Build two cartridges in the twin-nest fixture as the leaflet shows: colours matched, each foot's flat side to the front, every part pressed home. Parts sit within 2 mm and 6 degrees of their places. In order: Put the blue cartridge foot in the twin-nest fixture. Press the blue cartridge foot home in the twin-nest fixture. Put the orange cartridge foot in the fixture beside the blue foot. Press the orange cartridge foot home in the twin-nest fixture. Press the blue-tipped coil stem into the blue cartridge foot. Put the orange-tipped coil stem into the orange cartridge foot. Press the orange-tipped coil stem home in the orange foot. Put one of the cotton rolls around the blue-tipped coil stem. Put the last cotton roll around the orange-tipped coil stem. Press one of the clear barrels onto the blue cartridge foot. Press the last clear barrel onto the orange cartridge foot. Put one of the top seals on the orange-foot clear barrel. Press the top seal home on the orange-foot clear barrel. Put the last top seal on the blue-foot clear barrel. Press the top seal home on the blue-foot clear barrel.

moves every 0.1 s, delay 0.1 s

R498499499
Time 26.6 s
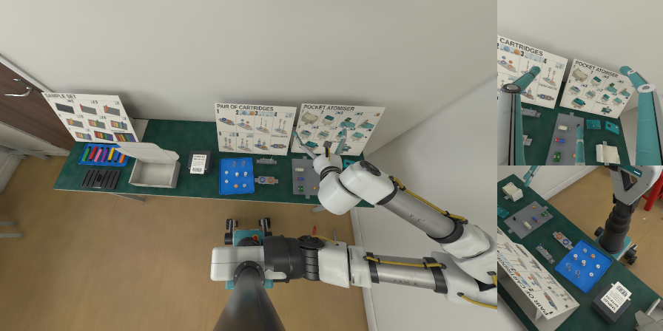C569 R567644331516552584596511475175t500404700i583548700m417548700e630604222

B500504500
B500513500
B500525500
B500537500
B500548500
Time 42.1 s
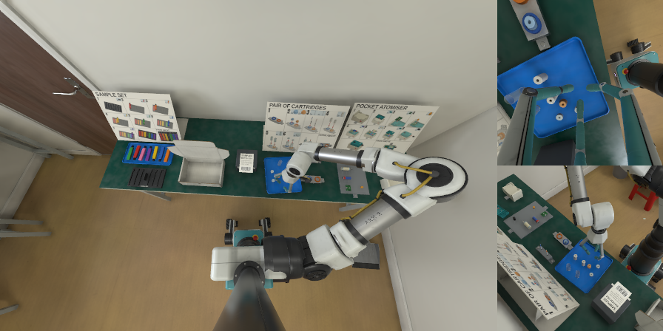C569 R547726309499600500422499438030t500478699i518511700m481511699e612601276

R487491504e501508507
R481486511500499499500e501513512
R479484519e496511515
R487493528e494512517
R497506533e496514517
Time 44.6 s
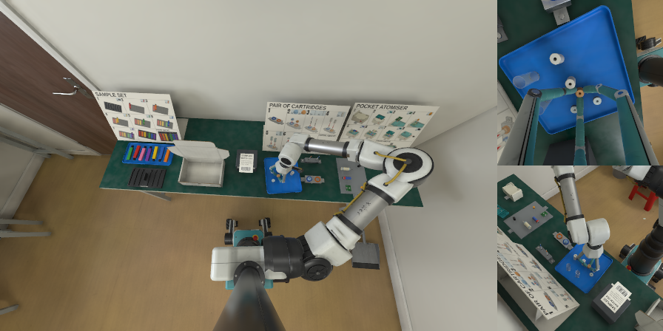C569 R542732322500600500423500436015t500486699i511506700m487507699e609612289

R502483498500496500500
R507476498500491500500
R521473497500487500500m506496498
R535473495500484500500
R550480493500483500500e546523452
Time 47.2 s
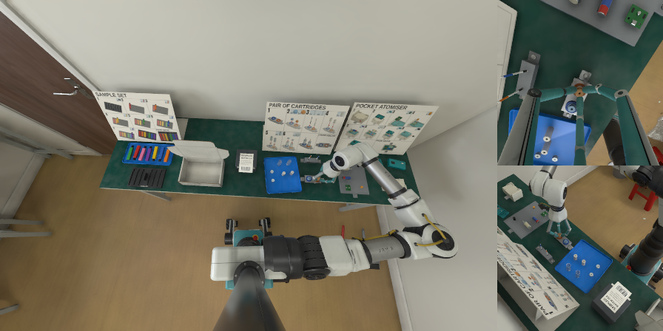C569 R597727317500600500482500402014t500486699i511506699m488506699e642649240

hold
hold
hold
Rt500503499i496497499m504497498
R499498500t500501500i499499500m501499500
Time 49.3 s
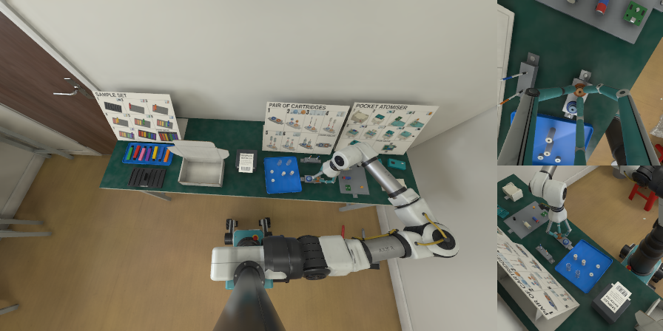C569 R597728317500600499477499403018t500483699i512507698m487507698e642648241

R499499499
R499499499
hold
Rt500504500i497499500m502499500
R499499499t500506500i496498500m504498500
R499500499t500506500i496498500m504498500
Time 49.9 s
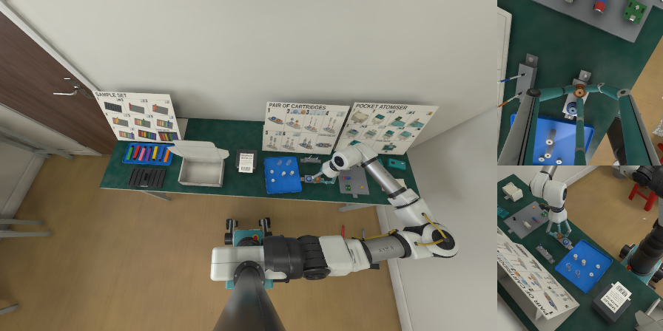C569 R597728317500600500476500403020t500484700i514508699m485508699e642648241

Rt500502500i496498500m504498500
Rt500500499i496498500m501500500
Rt500505498i496498498m504498498
Rt500508497i493496497m507496497
R499499499500503500500t500508498i494497497
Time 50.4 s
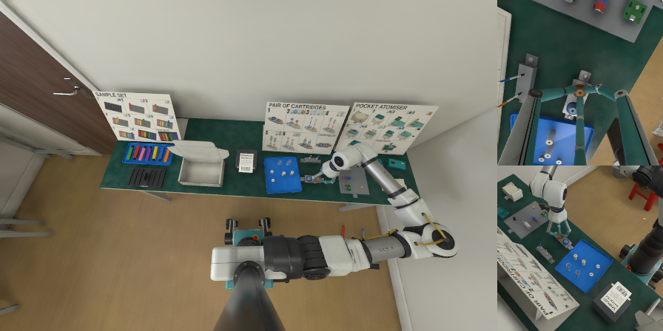C569 R597729317500600500476500403014t500486699i511506699m488507699e642648241

R499499499500505500500
R499499499500507500500i494496498
R499499499500506500500
R499499499500504500500
hold
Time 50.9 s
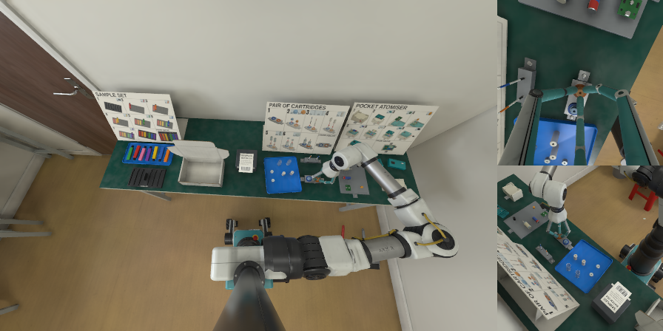C569 R597728317500600500469500405013t500487699i511506699m489507699e642648241

hold
Rt500505499i495497499m505496499
R499498499t500502500i498499500m502499500
Rt500499500i501500500m499500500
R499498499i501501500m499501500
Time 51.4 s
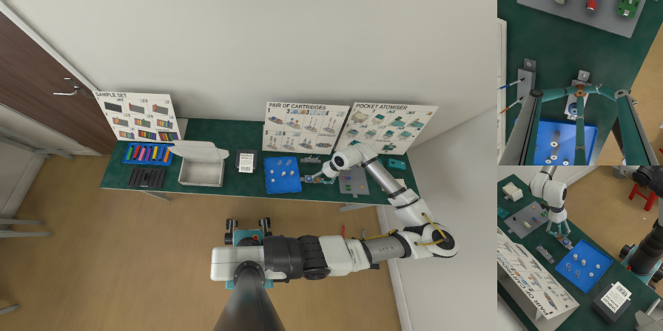C569 R597728317500600500468499405014t500487700i512507700m488507700e642648241

R499496499t500498499i502501499m498501499
R499494499t500498500i502501500m498501500
R499491499t500494500i505503500m495503500
R498490499m496502500
R498492499
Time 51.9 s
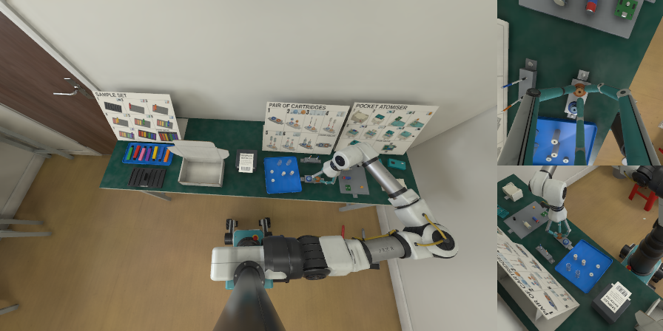C569 R597727316500600499468499405025t500481700i516509699m484510699e642649240

hold
hold
hold
R500499500t500505500i496498500m503498500
R500500500500501499500
Rt500505500i496498500m503498500
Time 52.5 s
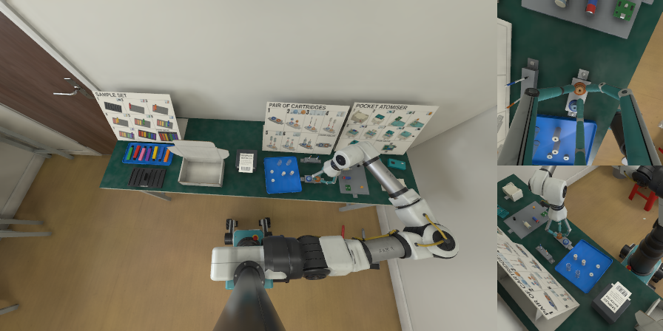C569 R597725317500600500468500405024t500482699i516509699m484509699e642648240

Rt500505500i496498500m504498500
Rt500505500i496498500
R499500499t500505500i496497500m503498500
R499501500t500505500i496497500m503498500
R499503499t500505500i496497500m503498500
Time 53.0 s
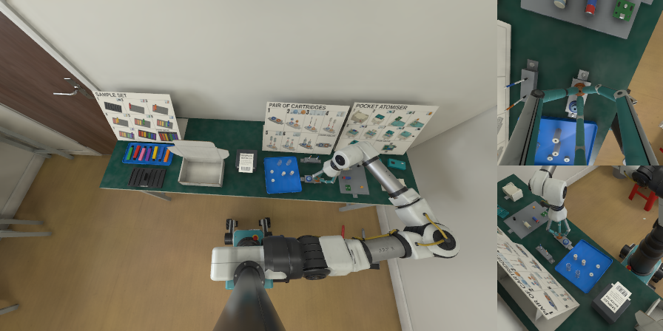C569 R597726317501600499467500406010t500490699i510505699m489507699e642648241

R499504499t500505500i496498500m503498500
R499506499t500505500i496498500m503498500
R499507499t500501500i499500500m499500501
R499510499t500504498i494497497m504497498
Rt500507497i490494496m508495497
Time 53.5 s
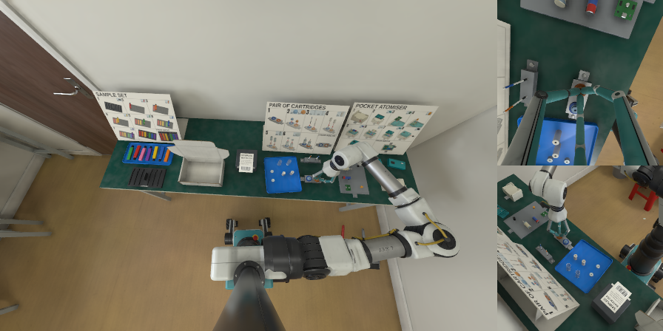C569 R598727318501600500467500406004t500494700i508504700m491505700e643647242

R499509498
hold
hold
R499502498t500506498i491495497m508495497
R499496498t500499500i498499499m502498499
R498491500500498500500t500491500i505503500m496502500
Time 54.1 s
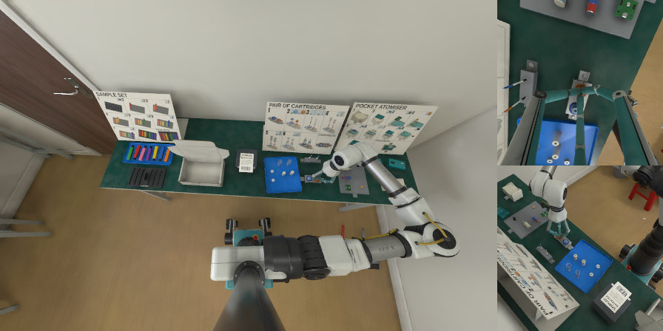C569 R598727318501600500467500406005t500494699i508505699m491506699e643647242

R498485504500497500500t500489500i508504500m494503500e501497502
R499479512500497500500m494504501
R500477520500497500500
R501475531500496500500i501501500
R501475538500495500500
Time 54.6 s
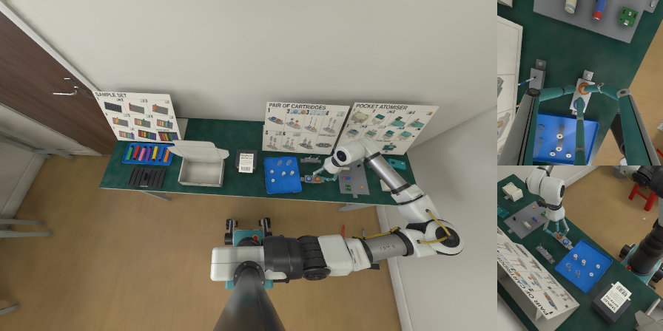C569 R597721321501600500470500404021t500483699i515508699m485509699e641642244

R501476543500495500500
R501479544501495500500
R500484540501495500500
R500489534501495500500e486488527
R500495524
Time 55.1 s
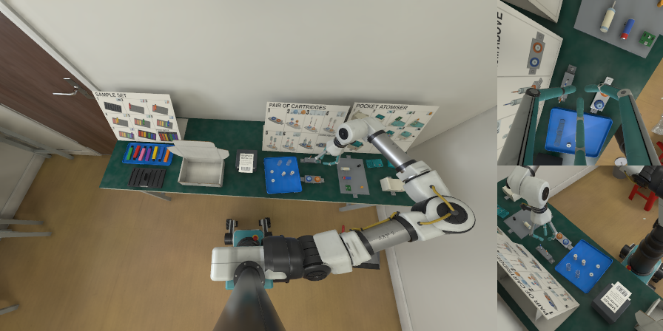C569 R598712339501600499478499402022t500483699i515509699m485509699e633624259

R500499515501497500500
R500500507
hold
hold
hold
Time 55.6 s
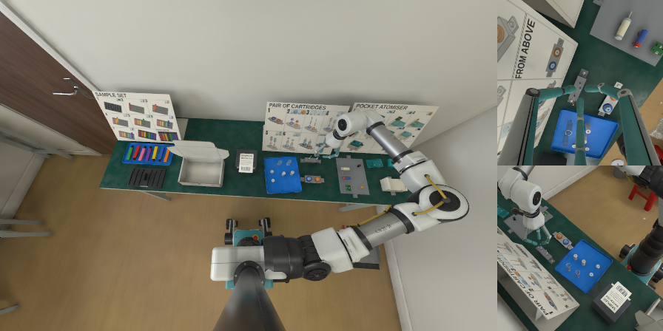C569 R599711347501600500482500402022t500483699i515509699m485509699e630622265

R499505498
R498511497500499500500
R498520498500498500500
R498526499
R499528499501498500500
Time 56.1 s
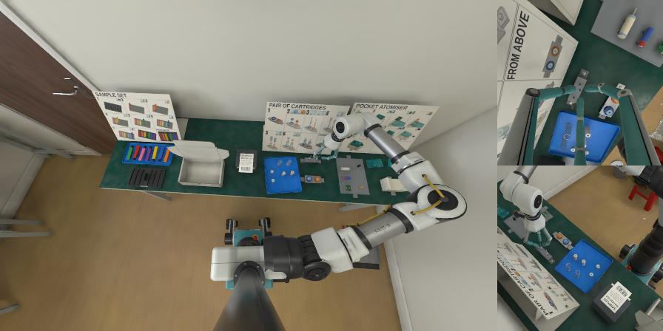C569 R599716346500600500484500401022t500483699i515509699m485509699e631623265

R499526498501498501500
R499519498501498501500
R499513498500498500500
hold
hold
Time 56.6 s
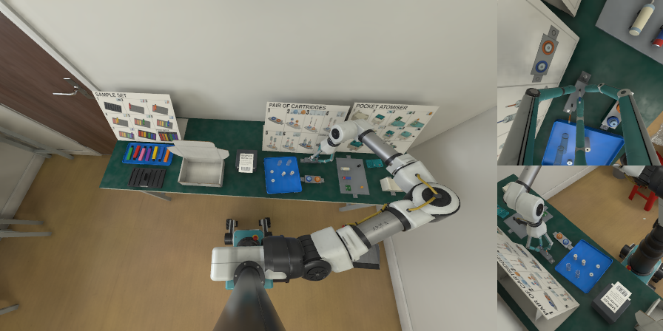C569 R598726346500600500487500401022t500483699i515509699m485509699e631626267

R499499499
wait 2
R499499499t500504500i496498500m504498500
hold
Rt500504500i496498500m504497500
Rt500504500i496498500m504497500
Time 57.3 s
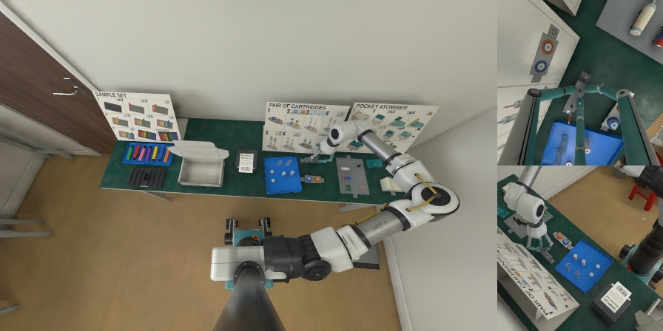C569 R598727346500600500487500401015t500486699i512507699m488507699e631626267

Rt500504500i496498500m504498500
Rt500504500i496498500m504498500
Rt500504500i496497500m504498500
Rt500504500i496497500m504498500
Rt500504500i496497500m504498500
